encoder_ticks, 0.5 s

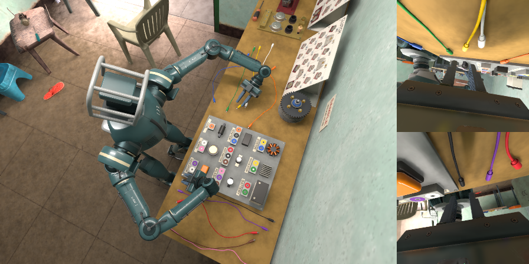R joints 86 38 -95 100 126 -103 66, 316 -147 51, -71 2 -71, -3 -100 1, 28. L joints 95 63 -115 64 151 -98 61, 429 364 54, -32 -76 -57, 92 -40 1, 27. Torso joints 331. Base. Camera 555 -267 1231, -22 30 -93, 91 39 -9
3028,2480,963,3182,3483,874,2801,28,3123,2760,741,2772,3763,928,2738,27,331,0,0,2048

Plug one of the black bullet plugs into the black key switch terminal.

3015,2498,955,3178,3404,902,2765,28,3124,2759,741,2772,3763,928,2738,27,331,0,0,2048
